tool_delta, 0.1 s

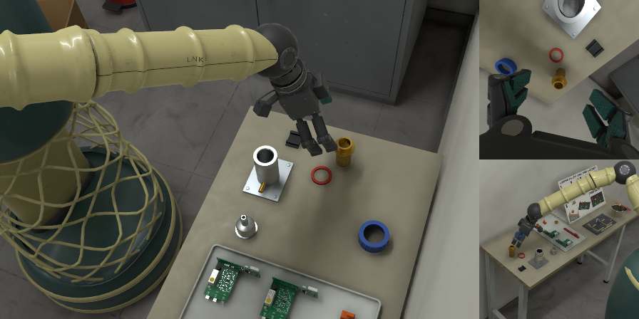R 53 887 630, 35 94 0, -1 0 100, 100. Camera 1037, -10 84 53, 99 12 0

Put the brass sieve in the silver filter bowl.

R487503528500499500500
